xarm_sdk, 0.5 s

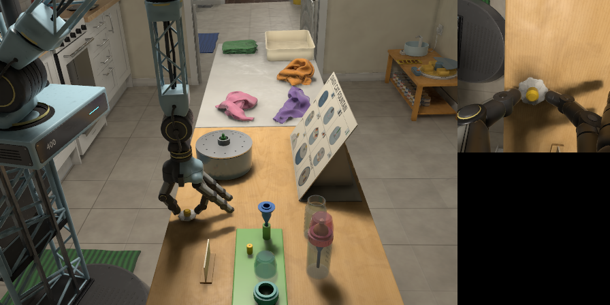R 465 79 42, -1 0 -100, 96 27 -1, 38, tips 0 -33 175, 30 122 160, 0 29 177, -30 125 157. Base. Camera 877 -820 804, -25 82 -51, 96 27 -5
arm.set_servo_cartesian([465.2, 79.3, 42.4, -179.6, -0.2, 105.7])
arm.set_gripper_position(214)
arm.move_thumb(0.0, -32.8, 175.3)
arm.move_index(30.3, 121.7, 159.8)
arm.move_middle(0.0, 28.8, 177.4)
arm.move_ring(-30.3, 125.0, 156.7)
base.move(0.0, 0.0, 0.0)

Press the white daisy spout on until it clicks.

arm.set_servo_cartesian([465.2, 79.3, 42.5, -179.6, -0.2, 105.7])
arm.set_gripper_position(130)
arm.move_thumb(0.0, -23.4, 175.8)
arm.move_index(30.3, 125.2, 157.3)
arm.move_middle(0.0, 19.6, 177.8)
arm.move_ring(-30.3, 125.1, 156.8)
